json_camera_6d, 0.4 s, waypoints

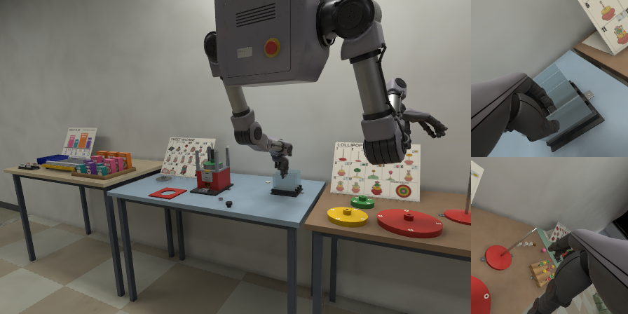R 692 -61 1039, 37 93 -2, 93 -37 9, 96, tips 15 -12 123, 26 105 124, 5 106 125, -16 106 122, -40 102 103. L 265 101 1537, 5 97 23, -45 23 -86, 10, tips 15 -34 124, 21 -58 125, 5 -59 125, -11 -40 66, -27 -38 60. Base. Camera 524, -4 -98 -20
{"right": {"position": [0.692, -0.061, 1.039], "rotation": [-0.080, 0.050, 0.996, 0.926, -0.367, 0.092], "gripper": 0.096, "thumb": [0.015, -0.012, 0.123], "index": [0.026, 0.105, 0.124], "middle": [0.005, 0.106, 0.125], "ring": [-0.016, 0.106, 0.122], "little": [-0.040, 0.102, 0.103]}, "left": {"position": [0.265, 0.101, 1.537], "rotation": [0.890, 0.058, -0.452, -0.453, 0.231, -0.861], "gripper": 0.010, "thumb": [0.015, -0.034, 0.124], "index": [0.021, -0.058, 0.125], "middle": [0.005, -0.059, 0.125], "ring": [-0.011, -0.040, 0.066], "little": [-0.027, -0.038, 0.060]}, "base": [0.000, 0.000, 0.000]}

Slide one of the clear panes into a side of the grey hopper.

{"right": {"position": [0.692, -0.061, 1.039], "rotation": [-0.079, 0.050, 0.996, 0.926, -0.367, 0.092], "gripper": 0.096, "thumb": [0.015, -0.012, 0.123], "index": [0.026, 0.105, 0.124], "middle": [0.005, 0.106, 0.125], "ring": [-0.016, 0.106, 0.122], "little": [-0.040, 0.102, 0.103]}, "left": {"position": [0.265, 0.101, 1.537], "rotation": [0.890, 0.058, -0.452, -0.453, 0.231, -0.861], "gripper": 0.000, "thumb": [0.015, -0.040, 0.124], "index": [0.021, -0.053, 0.125], "middle": [0.005, -0.052, 0.125], "ring": [-0.012, -0.041, 0.065], "little": [-0.027, -0.038, 0.059]}, "base": [0.000, 0.000, 0.000]}
